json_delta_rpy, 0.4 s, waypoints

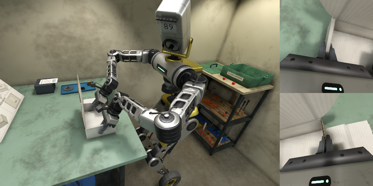R 520 -108 28, 67 0 -74, -1 -100 0, 3. L 493 115 39, 53 1 -85, 1 -100 0, 9. Base. Camera 530 660 599, -35 -78 -52, -93 37 7

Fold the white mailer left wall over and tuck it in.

{"right": {"position": {"x": -2.3, "y": -1.6, "z": -10.2}, "rotation": {"roll": -0.6, "pitch": 0.0, "yaw": -0.2}, "grip": 0.00}, "left": {"position": {"x": 0.2, "y": 0.2, "z": -20.7}, "rotation": {"roll": -0.4, "pitch": -3.2, "yaw": -0.1}, "grip": 0.06}, "base": {"forward": 0.1, "left": -0.2, "turn_left": 0.0}}
